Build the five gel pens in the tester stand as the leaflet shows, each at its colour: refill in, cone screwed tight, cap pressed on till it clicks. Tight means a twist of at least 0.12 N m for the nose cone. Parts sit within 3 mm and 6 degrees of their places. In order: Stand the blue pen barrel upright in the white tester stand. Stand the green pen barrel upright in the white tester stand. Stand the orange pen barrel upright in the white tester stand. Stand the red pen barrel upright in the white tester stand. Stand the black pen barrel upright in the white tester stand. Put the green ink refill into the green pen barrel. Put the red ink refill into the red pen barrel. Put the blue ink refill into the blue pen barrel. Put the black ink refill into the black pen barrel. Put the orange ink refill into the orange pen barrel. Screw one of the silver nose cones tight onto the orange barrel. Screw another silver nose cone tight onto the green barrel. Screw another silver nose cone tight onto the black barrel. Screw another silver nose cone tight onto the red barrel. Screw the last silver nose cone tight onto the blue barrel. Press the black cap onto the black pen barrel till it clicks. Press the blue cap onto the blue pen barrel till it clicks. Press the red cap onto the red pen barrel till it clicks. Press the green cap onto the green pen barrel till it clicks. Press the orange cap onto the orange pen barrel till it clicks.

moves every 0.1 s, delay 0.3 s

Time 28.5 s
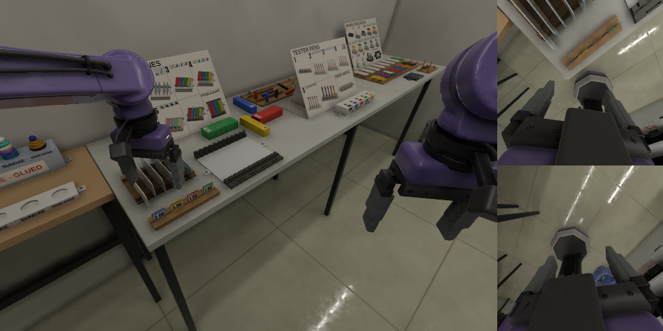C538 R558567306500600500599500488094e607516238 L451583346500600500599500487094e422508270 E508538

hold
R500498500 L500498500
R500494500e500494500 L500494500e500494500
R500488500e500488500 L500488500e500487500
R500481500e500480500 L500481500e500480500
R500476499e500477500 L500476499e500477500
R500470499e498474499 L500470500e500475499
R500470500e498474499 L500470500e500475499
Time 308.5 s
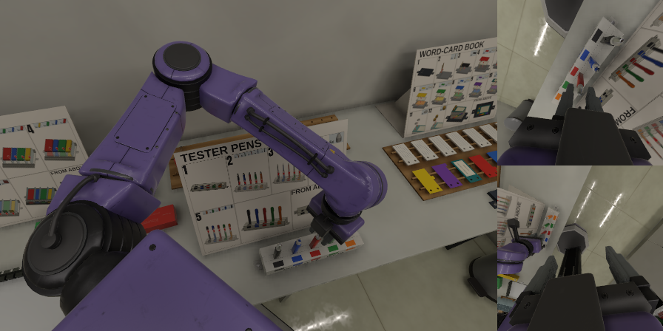C553 R587562274500600500581500442094e597511190 L542631302499600499439500580026e472555343 E536554

L481461534512464508500
L478460535512463507500
L477460536511462506500
L476460536510462505500e481467484
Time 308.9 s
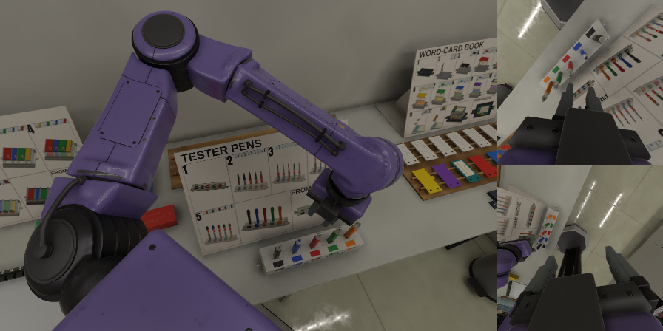C553 R587562274500600500581500442094e597511191 L539617309493599509419489558026e470542340 E536554

L476462537508461503500
L475465538506461501500
L475469539505461498500
L475474540505461496500
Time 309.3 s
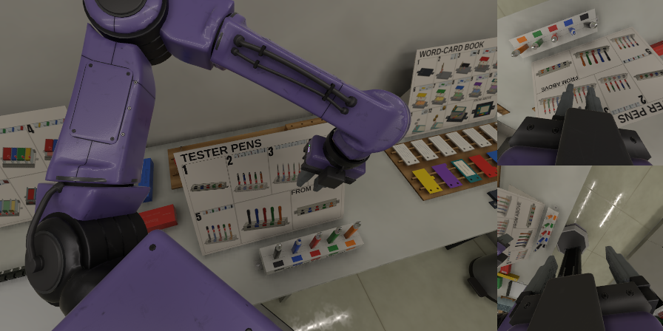C553 R587562274500600500581500442094e597511191 L531603322480597516403477513026e464528334 E536554

L473480541505461495500e471494494
L471487542505461495500e470499497
L468494542505462495500e470502498
L465499539506462495500e470503497
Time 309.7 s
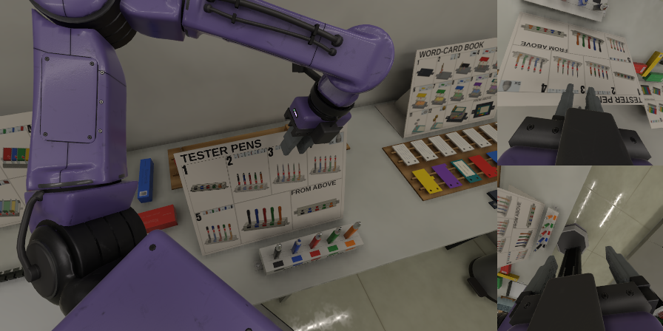C553 R587562274500600500581500442094e597511191 L522591336475596511409480465026e454521330 E536554

L463504534506462496500
L461508529507461497500
L459511524507462498500
L460514520507462498500e471506494
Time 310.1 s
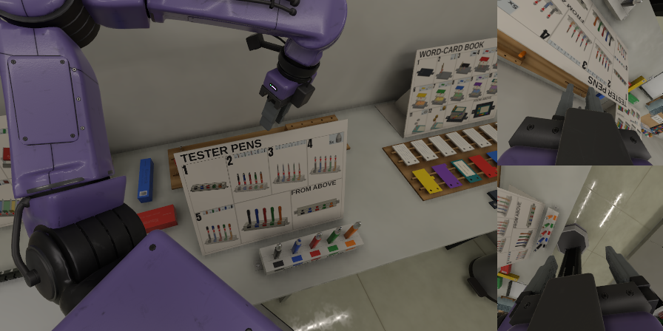C553 R587562274500600500581500442094e597511190 L511588351478597505435489425026e442521329 E536554

L461517518506462497500e471509495
L463519518505461497500e472511495
L465522518503462496500
L468525520502462494500
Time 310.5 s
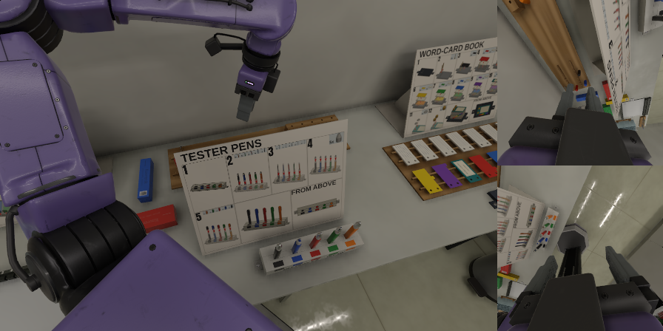C553 R587562274500600500581500442094e597511191 L496591360480598503478498402026e431523326 E536554

L469528522501462493500
L470530525501462493500e478519500
L469534526500462494500e481521502
L468537526500462495500e484521503
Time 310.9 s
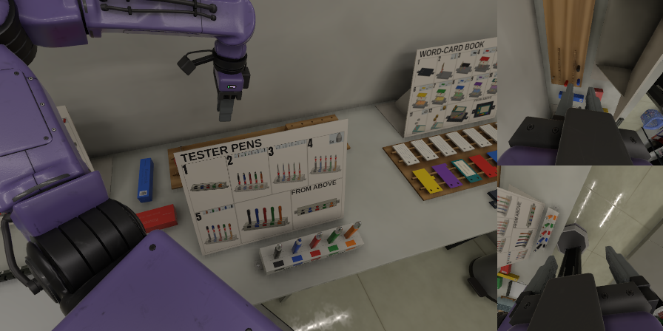C553 R587561274500600500581500442094e597511191 L483599367485599498527502404026e421527325 E536554

L465541524501462498500e487518502
L463542521502462501500e490515501
L460543515503462503500
L458542511505462506500
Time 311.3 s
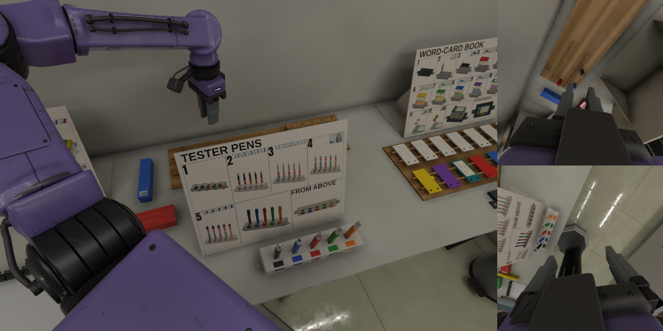C553 R587562274500600500581500442094e597511191 L472612376496600494569498428026e414535325 E536554

L459541507506463506500
L461540505507464505500e507492501
L467537505507466501500e512487502
L474533507508470497500e516486504
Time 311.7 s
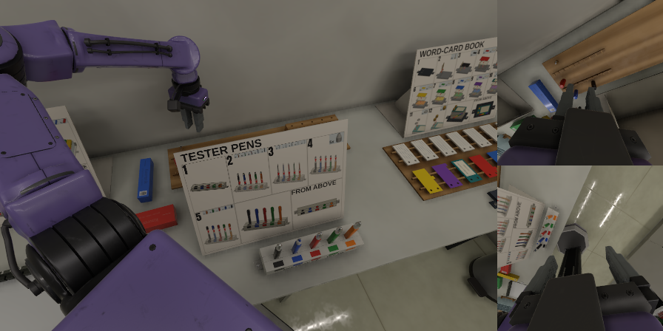C553 R587561274500600500581500442094e597511190 L457627382496600495595502469026e411539325 E536554

L482529509507477495500e512495506
L488526510505485496500e505506507
L493519509503492497500
L497511505
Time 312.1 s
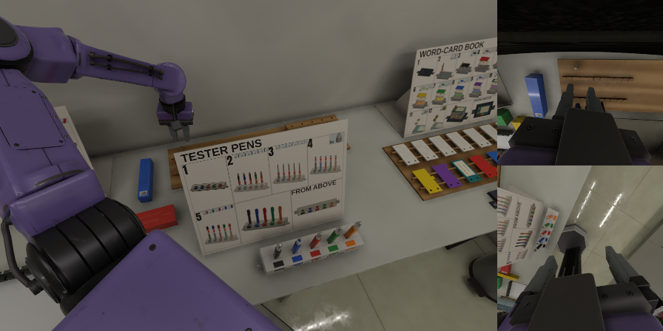C553 R587562274500600500581500442094e597511191 L445642384495600501599505513026e415536326 E536554

hold
L501500500
hold
hold
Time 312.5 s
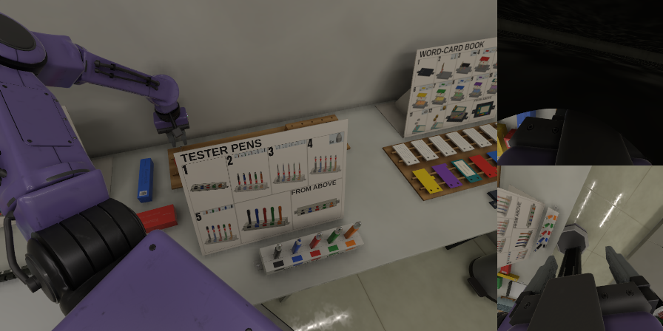C553 R587562274500600500581500442094e597511190 L441649387499600505596500527026e416538328 E536554

hold
L498508502
L497517504
L497523504
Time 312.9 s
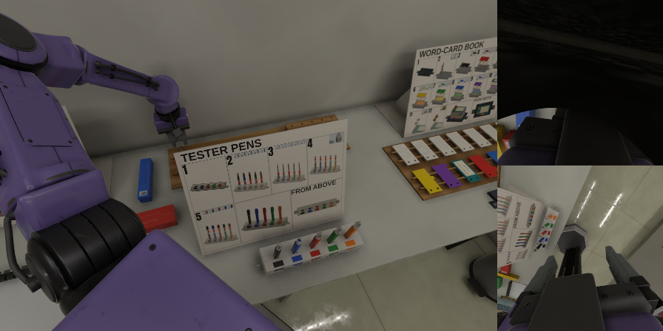C553 R587562274500600500581500442094e597511191 L441649388499600505596500527026e416538329 E536554

L498524503500499500500
L499520502
L500514500
L500507500
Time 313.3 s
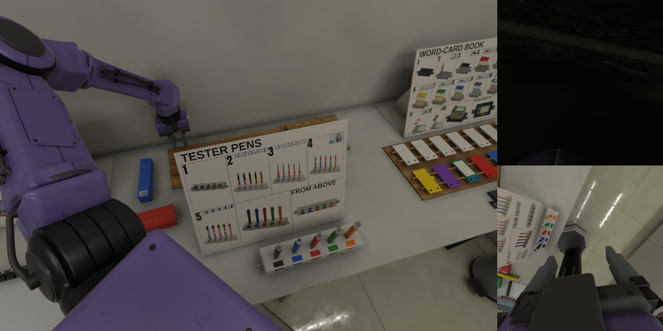C553 R587562274500600500581500442094e597511191 L441654389499600505596500527026e416542331 E536554

hold
hold
hold
L500500500500500500474
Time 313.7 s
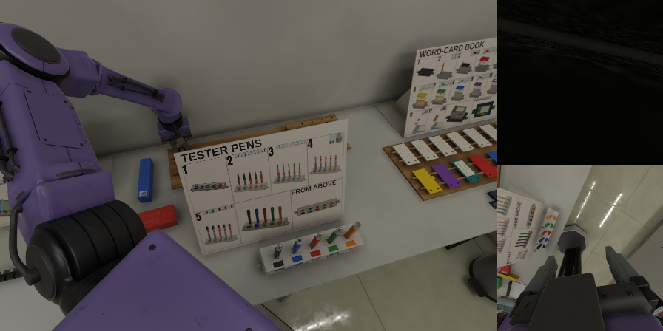C553 R587562274500600500581500442094e597511190 L440660389499600505596500528026e417545333 E536554

hold
hold
hold
L501492499e497497497
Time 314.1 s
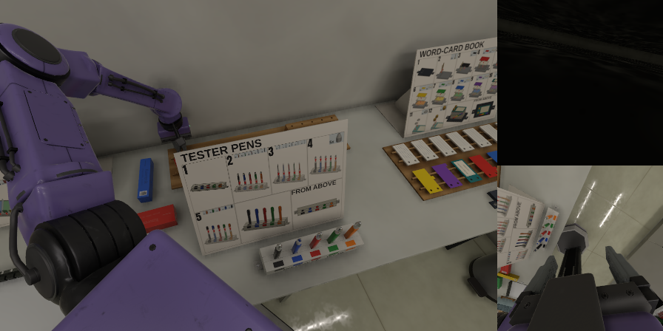C553 R587562274500600500581500442094e597511191 L440660389499600505596500528010e417545333 E536554

L502479499e496487492
L510464499500498500500e500477490
L522453499500495500500e509469490
L533446497500491501500e516465490
L539443495499489501500
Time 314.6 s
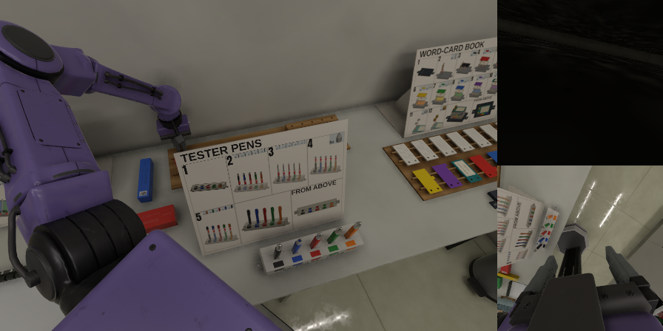C553 R587562274500600500581500442094e597511190 L441656389499600505596500528011e416544331 E536554

L542442492499488500500
L544442489499487500500
L544443485499486500500e524465483
L545445482499485500500e524468481
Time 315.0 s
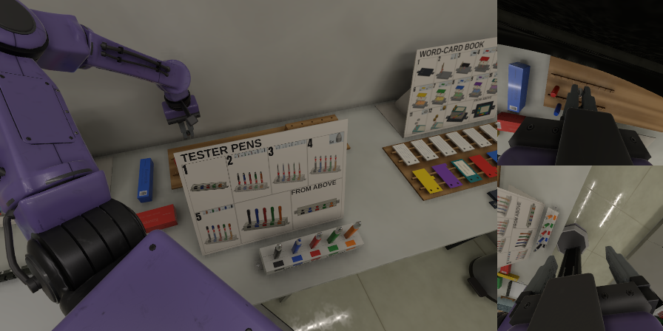C553 R587562274500600500581500442094e597511191 L452636388498600505592500539011e421531328 E536554

L546447478499485499500e524470479
L547449476499484499500e527471476
L548451472499485500500e528472475
L549453469500485500500e528475473
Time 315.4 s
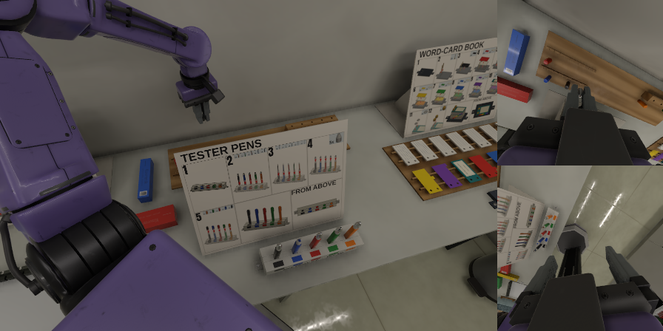C553 R587562274500600500581500442094e597511191 L469616383497600505584500554011e430518321 E536554

L549457464500485500500e528477472
L549461460499485500500e527480470
L549466457499486500500e515487480
L549471453499486500500e500496492
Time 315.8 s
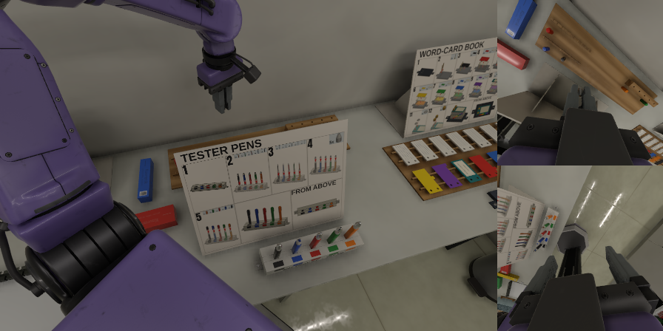C553 R587562274500600500581500442094e597511191 L486598373496600504572500570011e440508312 E536554

L548478449499487499500e497499498
L546485446499488499500e504498496
L544494443499491499500e514495491
L541504440500495500500e520493487
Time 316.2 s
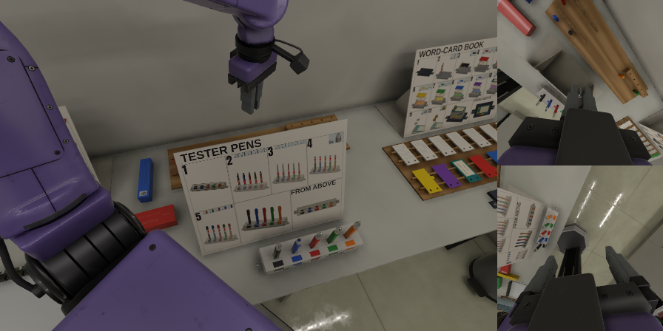C553 R587562274500600500581500442094e597511191 L503586357495600504558500581011e446502304 E536554

L537516438e524493485
L532527439e526495486
L526537442
L520544445
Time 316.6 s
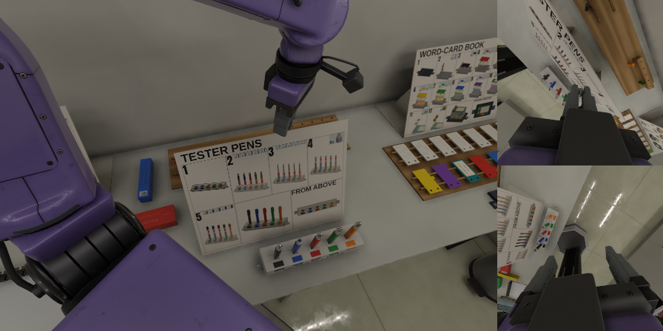C553 R587562274500600500581500442094e597511191 L519584336495600504550499587011e450501301 E536554

L514550450
L510554454499500499500e535504494
L506554459e536506497
L503550466
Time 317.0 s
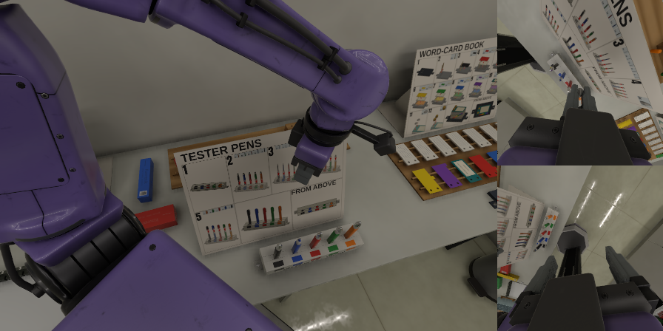C553 R587562274500600500581500442094e597511191 L528598316495600504549499587011e461499295 E536554

L500544474
L499537481
L500526488
L500514494
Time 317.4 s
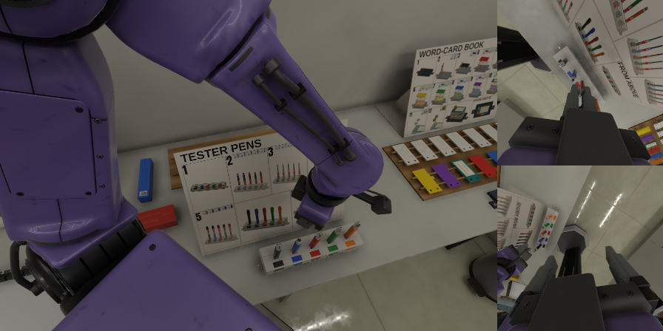C553 R587562274500600500581500442094e597511191 L530617302495600503549500587011e474501293 E536554

hold
hold
hold
hold
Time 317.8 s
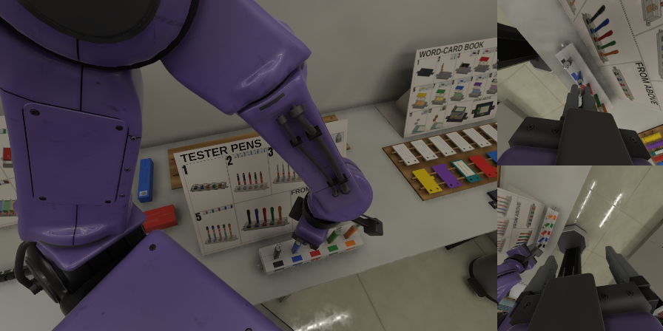C553 R587562274500600500581500442094e597511191 L530625298495600503549500587011e482503291 E536554

L500501500
L500503501
L500505501499500500500
L500506501
L500506500
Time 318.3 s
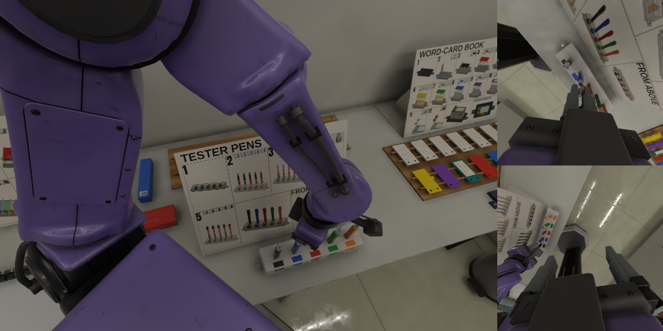C553 R587562274500600500581500442094e597511191 L530625298496600503549500587011e482503291 E536554

L500507500
L500507500
L500507500
L500506500
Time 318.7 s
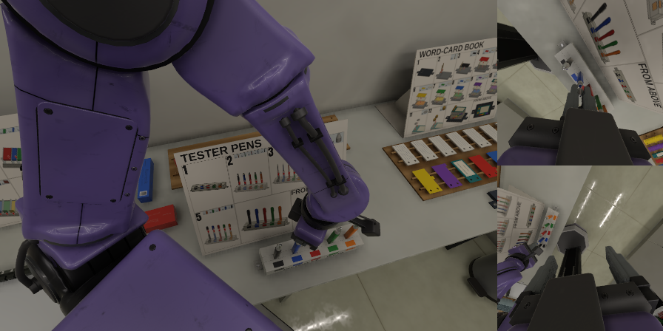C553 R587562274500600500581500442094e597511191 L530627298496600502549501587011e484504292 E536554

L500506500
L500507500
L500507500
L500505500
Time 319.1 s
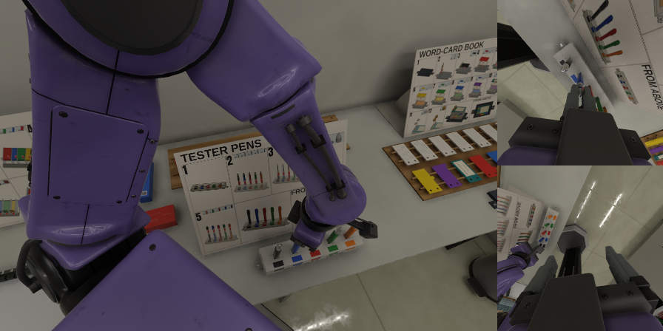C553 R587562274500600500581500442094e597511191 L530630299496600502549501587011e486505292 E536554

hold
hold
hold
L500501500500523500500e497502510
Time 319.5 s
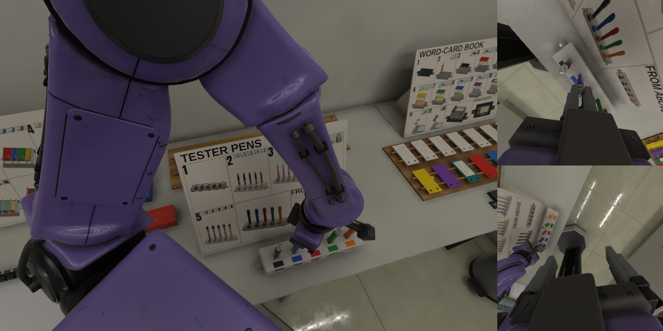C553 R587562274500600500581500442094e597511191 L530632299496600502549501587011e488507292 E536554

L500501500500546500500
L500501500500562500500e491505527
L499501500500566500500
L499501500500566500500e488509533
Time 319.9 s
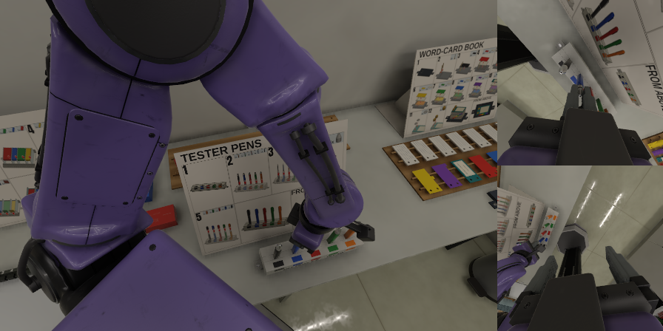C553 R587562274500600500581500442094e597511191 L530632299496600502555500583011e488507293 E536554

L500501500500566500500
L500501500500566500500e486515536
L500501500500566500500
L500501500500566500500e483521538
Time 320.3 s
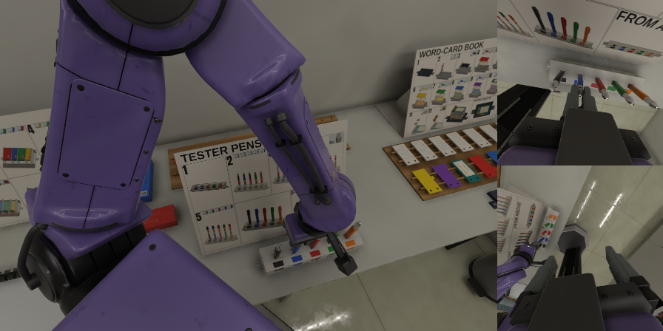C553 R587562274500600500581500442094e597511191 L530633298499600505598500518011e484508303 E536554

L500501500500566500500
L500501500500565500500e483527537
L500501500500565500500
L500501500500566500500e484530532
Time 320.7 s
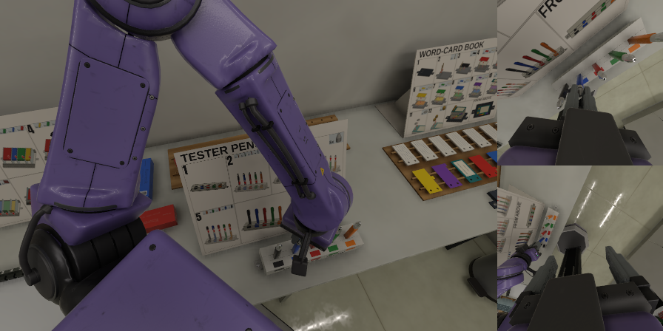C553 R587562274500600500581500442094e597511191 L530632298503600504579500438011e478514316 E536554

L500501500500566500500e485531529
L500501500500566500500
L500501500500565500500e489530522
L500501500500565500500
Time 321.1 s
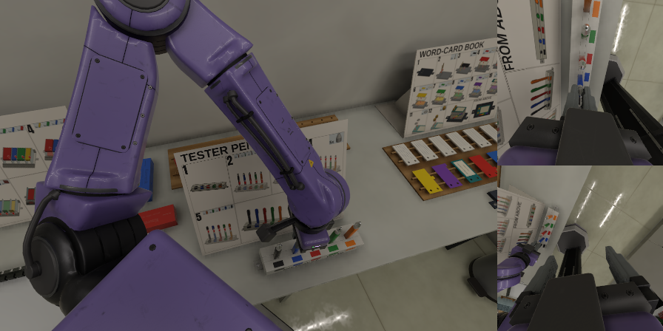C553 R587562274500600500581500442094e597511191 L530632298505600501507500400011e471523329 E536554

L500501500500566500500e493529516
L500501500500566500500
L500501499500566500500e496526512
L500501499500565500500
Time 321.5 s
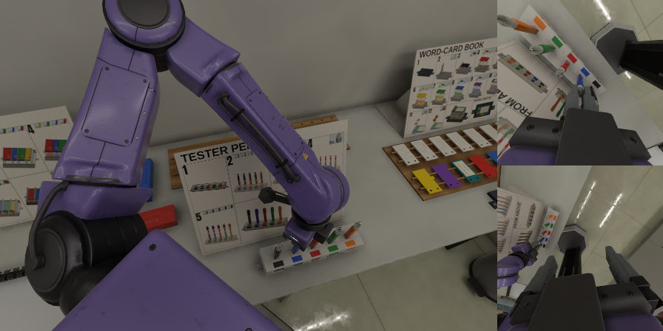C553 R587562274500600500581500442094e597511191 L530633298504600497431501428011e467534337 E536554

L500502500500566500500e500523508
L500502500500566500500
L500501500499566500500e501521506
L500501499500566501500e503522506
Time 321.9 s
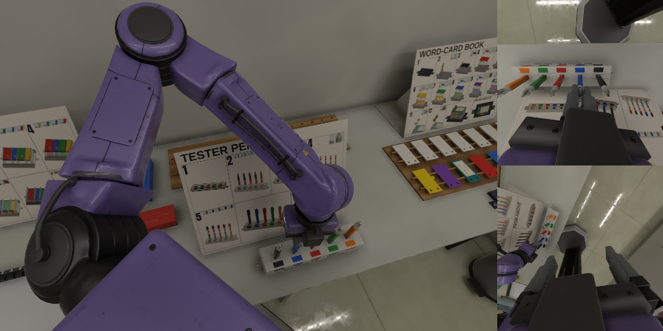C553 R587562274500600500581500442094e597511191 L530632298500600496400501503011e465543342 E536554

L500501499500566501500
L500501499500566500500
L500502499499566500500e502518503
L500502500499566500500e501521503
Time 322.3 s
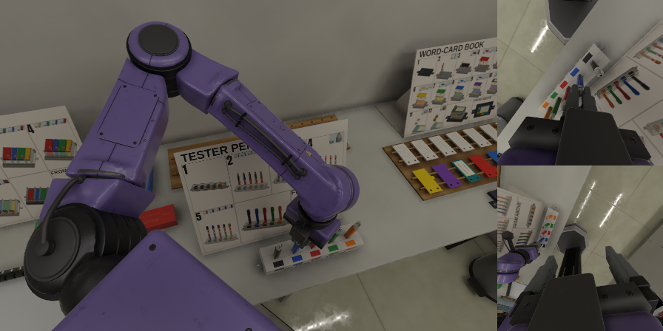C553 R587561274500600500581500442094e597511191 L530632299497600497436500576011e466550344 E536554

L500501500500565500500
L500501500500565500500e500521502
L500501499500562501500
L500501499500543501500
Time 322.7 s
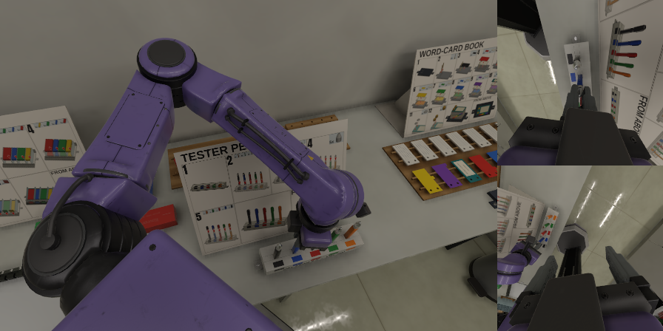C553 R587562274500600500581500442094e597511191 L530633299495600501514500599011e466557345 E536554

L499501500500521500500
hold
hold
hold
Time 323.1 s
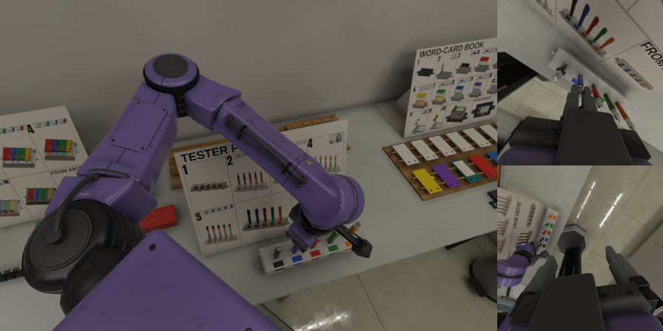C553 R587562274500600500581500442094e597511191 L530633299496600504577500563011e466563346 E536554

L500501499500476500515e501496500
L500501499500452500510
L500501499499436500500e502484498
L500500500499433499500
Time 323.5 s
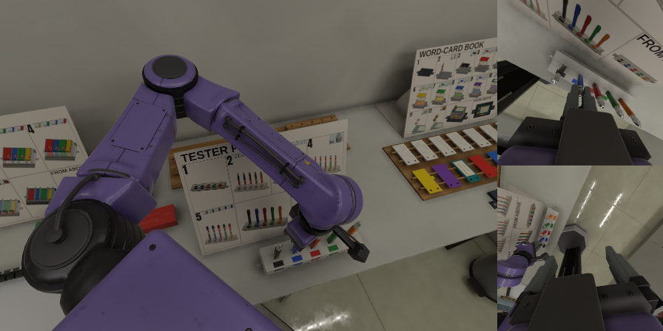C553 R587562274500600500581500442094e597511191 L530633299497600504581500559011e466563346 E536554

L500500500500433499500e498482498
L500500500501433499500
L500500500501433499500e499483497
L500499500501433499500
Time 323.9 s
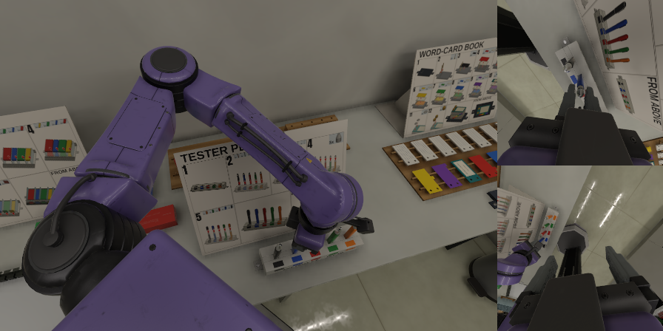C553 R587562274500600500581500442094e597511191 L530633298496600501525501597021e466558345 E536554

L500499500500433500500e500482495
L500500499500434500500
L500500499501434500500e503480493
L500500500502433500500
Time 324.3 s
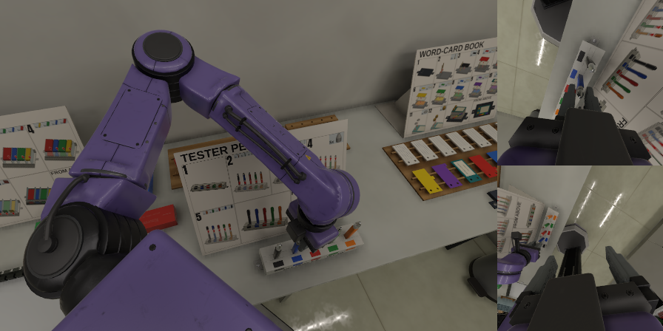C553 R587562274500600500581500442094e597511191 L530633298498600499444500583021e466551344 E536554

L500500500502433500500e505477491
L500500500501433500500
L500499500501433500500e507476488
L500499500501433501500
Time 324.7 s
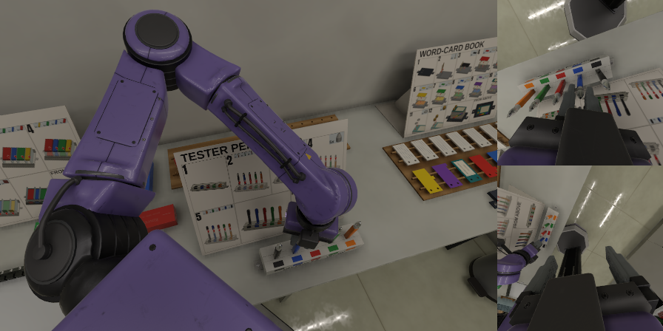C553 R587561274500600500581500442094e597511191 L530633298499600498401500512021e467543341 E536554

L500500500501433501500e510476484
L500500500500433501500
L500500500500433500500
L500499500500434500500e509475478
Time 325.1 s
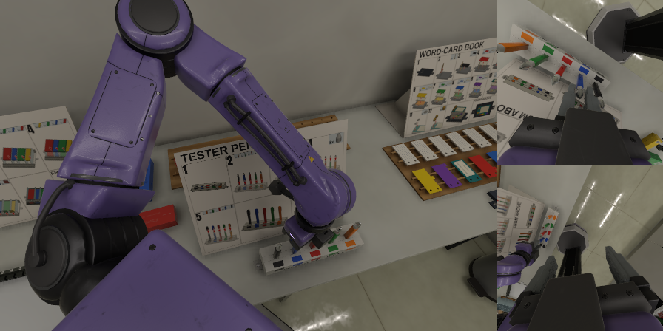C553 R587562274500600500581500442094e597511191 L530633298500600500425500433021e470535337 E536554

L500499500500434500500
L500499500500433500500e510477475
L500500501500433500500
L500500500500433500500e513478470
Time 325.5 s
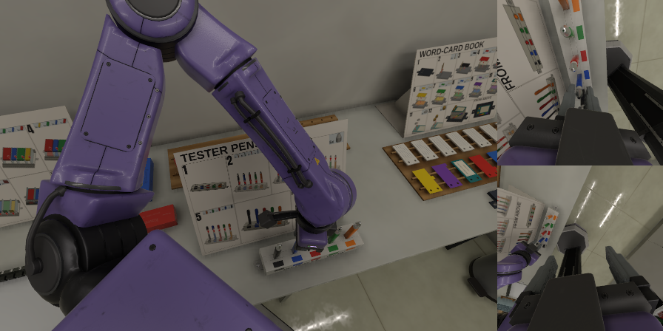C553 R587562274500600500581500442094e597511191 L530633298500600500501500400021e473525329 E536554

L500500500500434500500
L500499500500434500500
L500500500500434500500e512483465
L500500500500433500500
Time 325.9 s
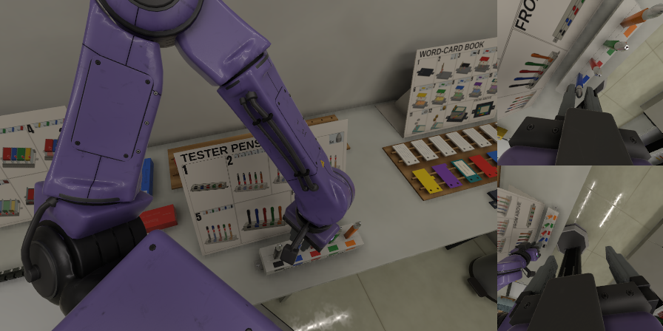C553 R587562274500600500581500442094e597511191 L530633298500600500576500435021e478516319 E536554

L500500500500433500500e512489467
L500499500500433500500
L500500500500434500500
L500500500500438500500e510495471
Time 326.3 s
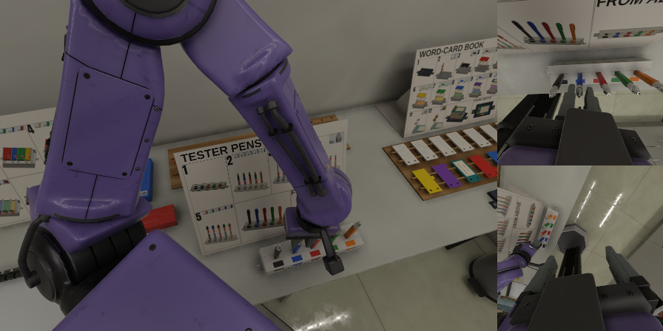C553 R587562274500600500581500442094e597511191 L530633298500600500599500514021e483509306 E536554

L500500501500458500500
L500500501500479500500
hold
hold
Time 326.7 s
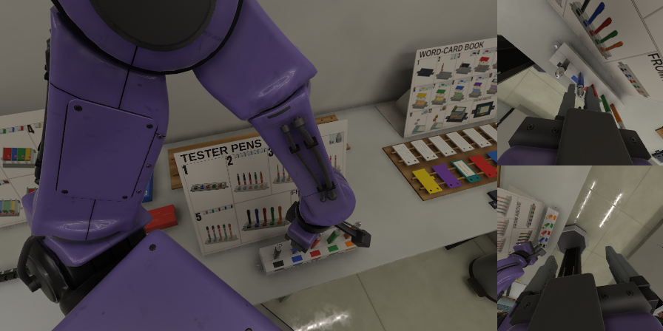C553 R587562274500600500581500442094e597511191 L530633298500600500556500583021e487506294 E536554

hold
L500500499500524500479
L500500499500547501500e492504522
L500500499500563500500
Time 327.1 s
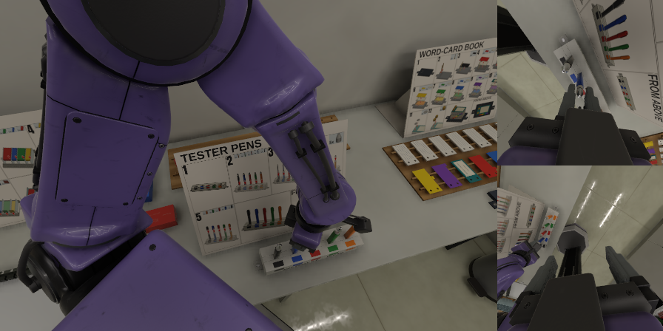C553 R587562274500600500581500442094e597511191 L530633299500600500539500592021e488506292 E536554

L499500500500566500500
L499500500499566500500e489509535
L500500500500565500500e488512537
L500500500500565500500
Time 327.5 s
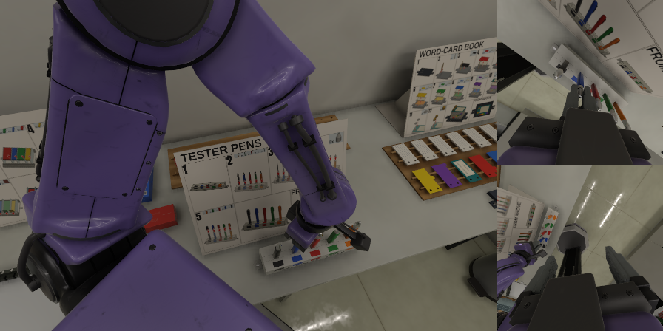C553 R587561274500600500581500442094e597511191 L530633298499600500576500565011e485507298 E536554

L500500499500565500500
L500500500500566501500e487520535
L500500500500566500500
L500500500499565500500e487525534
